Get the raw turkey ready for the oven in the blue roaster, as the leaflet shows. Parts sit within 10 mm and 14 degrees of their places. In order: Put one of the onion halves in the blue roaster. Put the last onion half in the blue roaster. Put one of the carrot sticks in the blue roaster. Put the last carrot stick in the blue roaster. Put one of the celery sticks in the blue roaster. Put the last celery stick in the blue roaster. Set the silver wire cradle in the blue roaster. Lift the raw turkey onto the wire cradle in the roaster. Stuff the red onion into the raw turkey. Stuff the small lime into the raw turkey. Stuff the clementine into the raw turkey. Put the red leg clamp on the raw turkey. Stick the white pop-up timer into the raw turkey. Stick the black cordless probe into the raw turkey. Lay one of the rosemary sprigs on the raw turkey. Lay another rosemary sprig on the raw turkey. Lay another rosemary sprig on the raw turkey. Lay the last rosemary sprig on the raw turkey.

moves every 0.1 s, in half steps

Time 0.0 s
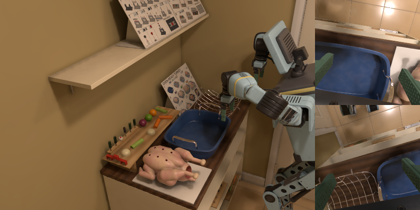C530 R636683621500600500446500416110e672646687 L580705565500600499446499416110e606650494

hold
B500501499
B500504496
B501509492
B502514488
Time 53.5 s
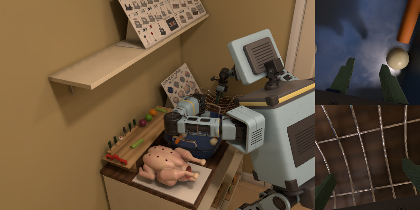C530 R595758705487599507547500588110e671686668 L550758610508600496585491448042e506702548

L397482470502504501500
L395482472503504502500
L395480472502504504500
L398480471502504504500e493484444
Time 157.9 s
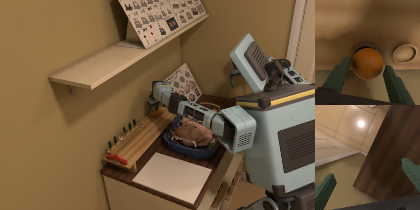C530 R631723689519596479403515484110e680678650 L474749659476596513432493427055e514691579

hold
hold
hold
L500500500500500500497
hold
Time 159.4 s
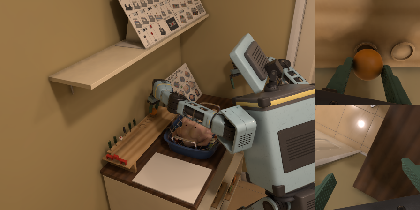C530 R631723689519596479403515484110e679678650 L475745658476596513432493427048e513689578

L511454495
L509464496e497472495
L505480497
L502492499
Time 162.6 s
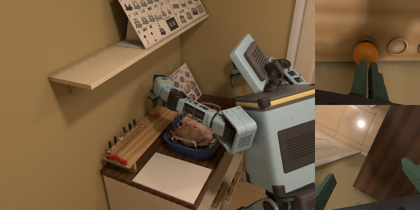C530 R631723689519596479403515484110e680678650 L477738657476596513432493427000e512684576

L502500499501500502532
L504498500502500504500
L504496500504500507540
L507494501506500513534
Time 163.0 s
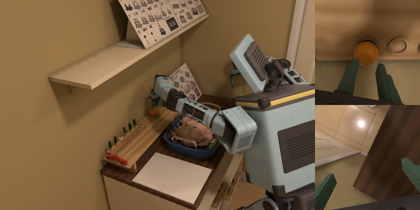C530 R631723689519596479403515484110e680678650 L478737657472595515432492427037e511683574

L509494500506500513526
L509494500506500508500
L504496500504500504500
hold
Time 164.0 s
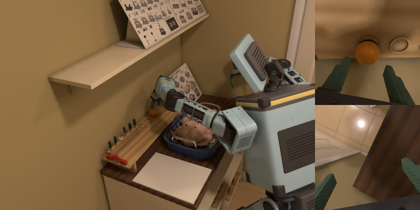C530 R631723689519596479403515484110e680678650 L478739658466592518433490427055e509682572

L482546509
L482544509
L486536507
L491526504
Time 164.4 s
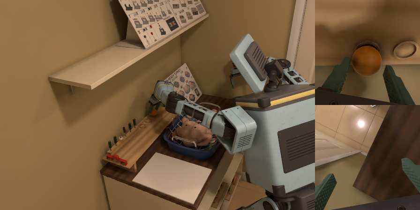C530 R631723689519596479403515484110e680678650 L474748659467593518433490427055e510688575

L493520504
hold
L499504503
hold
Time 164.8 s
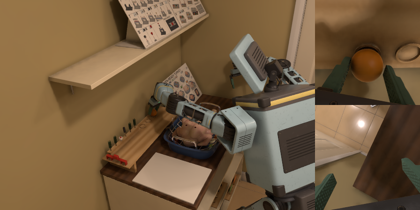C530 R631723689519596479403515484110e680678650 L474750660467593518433490427055e511689576

L500500500500500500497
hold
L499500498500500500497
hold
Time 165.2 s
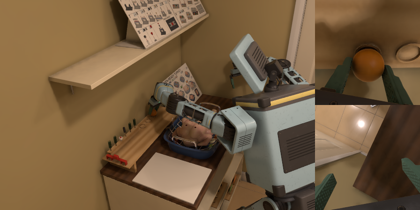C530 R631723689519596479403515484110e680678650 L474750660467593518433490427051e511689576

L500500500500500500497
hold
L502494499
L505484497
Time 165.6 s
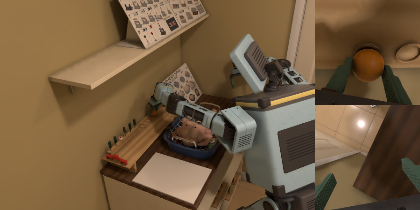C530 R631723689519596479403515484110e680678650 L474750660467593518433490427049e511689576

L511472495
L516460492
L516458492
L513464494
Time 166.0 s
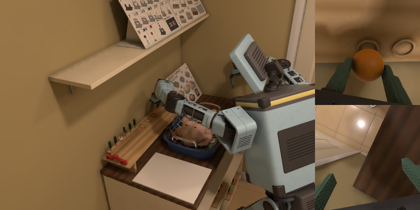C530 R631723689519596479403515484110e680678650 L476742658466592518433490427049e509685573

L507480496
hold
hold
L508490498498500501500
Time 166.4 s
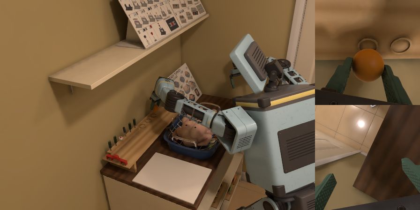C530 R631723689519596479403515484110e680678650 L477740658467593518433490427049e509683572

L519478497497498499500
L536464495495496498500
L552456492492496497500
L572454488489494496500
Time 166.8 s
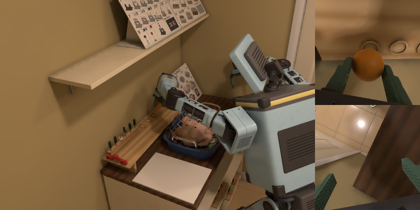C530 R631723689519596479403515484110e680678650 L484733657467593514434488426049e510679572

L587462486486490494500
L597476485484490495500e524470517
Re499494498 L603490482484490495500e526476521
L604498484484488495500e528482520
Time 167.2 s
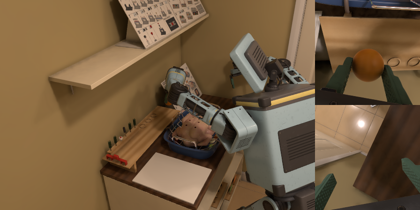C530 R631723689519596479403515484110e679677650 L502727654469595504439483423049e515672575

L605508481483488493500
L606500483483490493500
L606500483483490493500
L604504484483490493500
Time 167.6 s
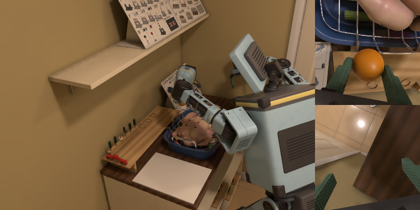C530 R631723689519596479403515484110e679678650 L527728650474596488445475420049e521671581

L604504484484490495500
L603502482486488494500
L603502482486488494500e542498530
L591502486486490494500e544498529
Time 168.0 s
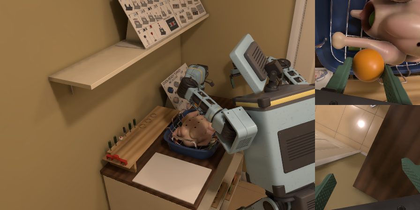C530 R631723689519596479403515484110e679678650 L549729646479595476450469419049e529671588

L579500487487492496500
L555502490491494496500
L538500495494496496500
L516500496
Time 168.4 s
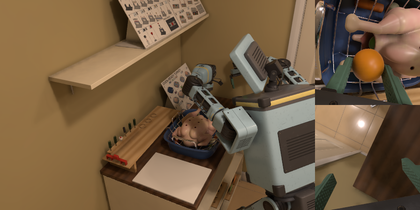C530 R631723689519596479403515484110e679678650 L562729644483593468453464419049e536672593

L506500499
hold
hold
L499512498502500499500
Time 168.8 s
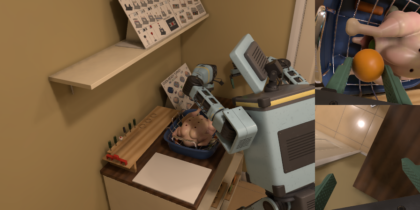C530 R631723689519596479403515484110e679678650 L563729644484593468453464419049e536672593

L499526498504500498500
L498546496505500497500
L498562496507500496500
L497572495509500496500
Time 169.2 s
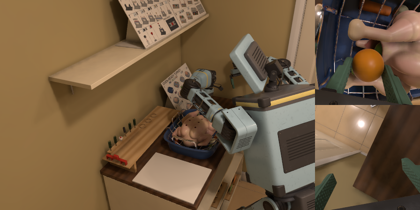C530 R631723689519596479403515484110e680678650 L562740643486595472453469418049e533676592

L496572493507500496500
L495568489505500497500
L495560489e487522496
L495548489e492514497
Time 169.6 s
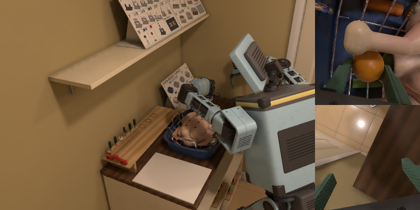C530 R631723689519596479403515484110e680678650 L561754641487596475452472417049e528682591

L496536491
L496528493
L497520495
hold
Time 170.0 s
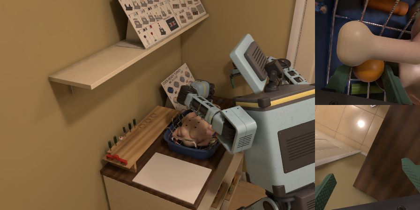C530 R631723689519596479403515484110e680678650 L560759640487596475452472417049e528685591

L498508496
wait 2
L499504498
L500500500
L500498500
hold
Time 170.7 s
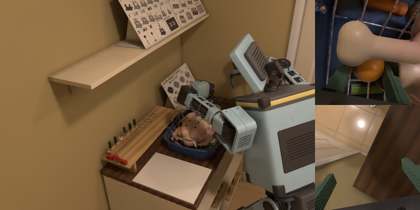C530 R631723689519596479403515484110e679678650 L560759640487596475452472417049e528685591

L500496500500500500504
L500496500498500501500
L500494500
L499490498497500504500
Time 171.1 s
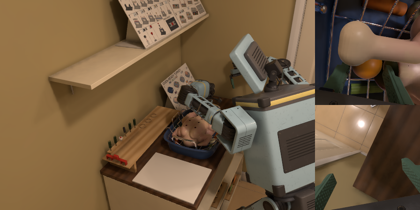C530 R631723689519596479403515484110e679678650 L560758640487596474452471417053e528685591

L499486498496500504500
L499486498495500503500
L499486498495500503495
L498486496493500504500
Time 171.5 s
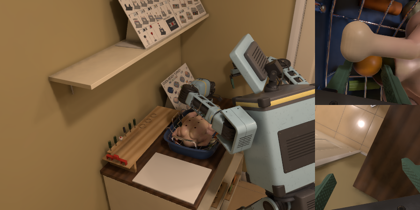C530 R631723689519596479403515484110e680678650 L560755640484594471453467418048e530684592

L498490496493500504495
L497490495491500504500
L497492495491500504496
L497492495491500504500
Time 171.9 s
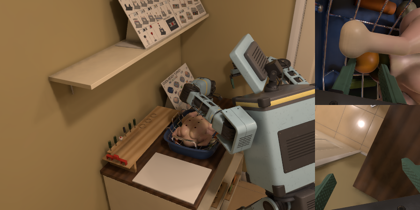C530 R631723689519596479403515484110e680678650 L560754639482592466454461420038e532683593

L497492495494500505495
L496492493492500506500
L496496493489500505495
L496496493
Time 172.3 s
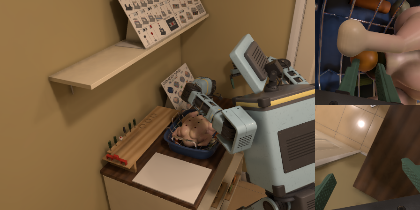C530 R631723689519596479403515484110e679678650 L560752638479590461455456422028e534683595

L496498493496500502495
L495498489
L496500491500500500495
L495500489
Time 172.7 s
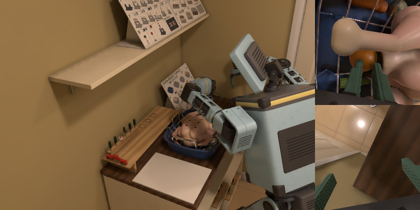C530 R631723689519596479403515484110e680678650 L559752637479589461455455423017e533683594

L496502491498500501495
L492502488
L496504491498500501497
L500500500500500500500
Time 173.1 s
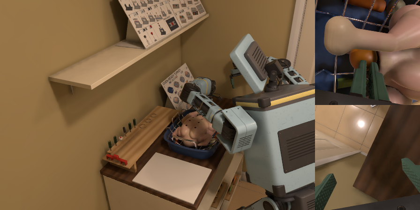C530 R631723689519596479403515484110e679678650 L558752636479589460455455423006e532683593

hold
hold
hold
hold
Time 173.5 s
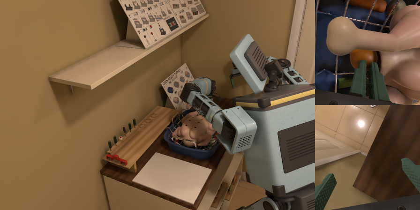C530 R631723689519596479403515484110e679678650 L559752636479589460455455423007e533683594

L500500500
hold
L501498502504500498500
L503496505507500496493
L505492511514500493500
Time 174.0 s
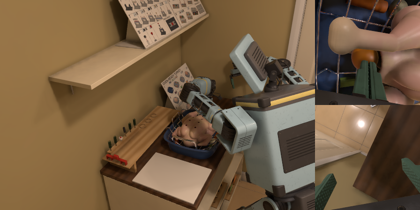C530 R631723689519596479403515484110e679678650 L559751637480591464454459421000e532682593

L510492515520500490500
L510496515521500489500
L510504515521500489500
L508508516522498491500
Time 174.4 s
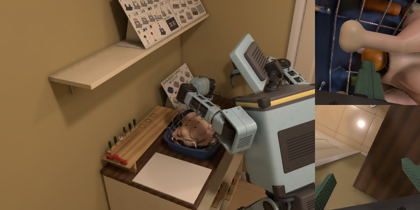C530 R631723689519596479403515484110e680678650 L561751640487596477452473416000e527681589

L509510518524500490500
L510516515522500491500
L509522513521500494500
L504532507515500499500
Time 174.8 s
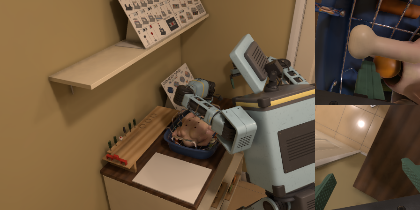C530 R631723689519596479403515484110e680678650 L563755644493600495451492413000e522682586

L498540501507500505500
L496530491497500508500
L495512485489500510500
L491502482487498509500
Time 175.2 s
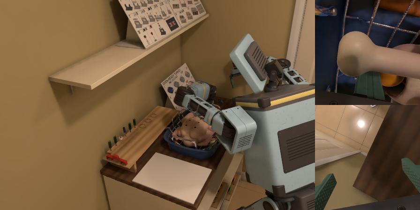C530 R631723689519596479403515484110e679678650 L562760642487599492452486414000e523684587

L489502483487498509500
L489500483485498510500
L492500484487500509500
L493500486488500508500
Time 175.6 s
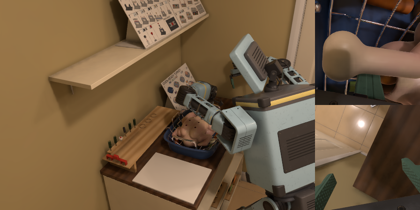C530 R631723689519596479403515484110e679678650 L560760638480596482454475415000e526684589

L494498487487500506500
L494498487486498507500
L492500488487498506500
L492500488487500506500e513496509
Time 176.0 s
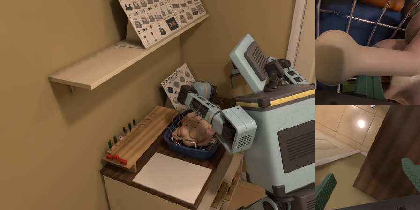C530 R631723689519596479403515484110e679678650 L558760636476593473456465417000e528684591

L493498486487500506500
L494498487488498508500
L492498488488498508500
L495500489487500506500
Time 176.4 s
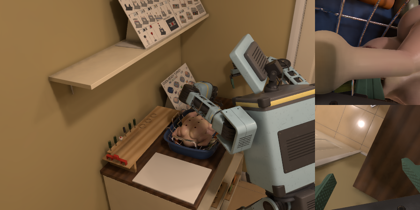C530 R631723689519596479403515484110e679678650 L557759633472589465459456420000e531684593

L496500491489500505500
L496500493
hold
hold
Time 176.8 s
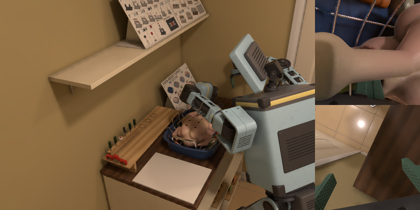C530 R631723689519596479403515484110e680678650 L556759632470587461460451422000e532685594

hold
L502494504504500498500
L505488511508500494500
L511476521513500489500
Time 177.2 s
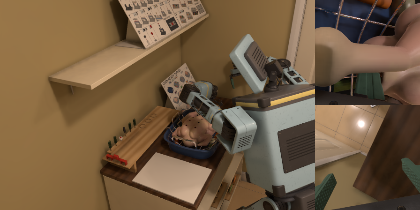C530 R631723689519596479403515484110e679678650 L557757634472589464459455421000e531684593

L516464528513500485500
L520442535508500485500
L519422538502500486500
L509412531500500491500
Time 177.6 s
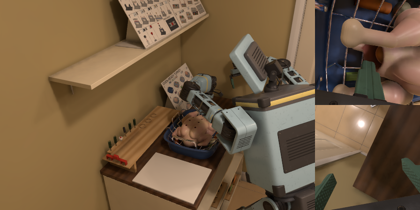C530 R631723689519596479403515484110e679678650 L561744641482593468454464419000e532680593

L490412516503500496500
L461428484504502500500e470454466
L432446454506502499500e436460440
L418464438506500499500e421470423
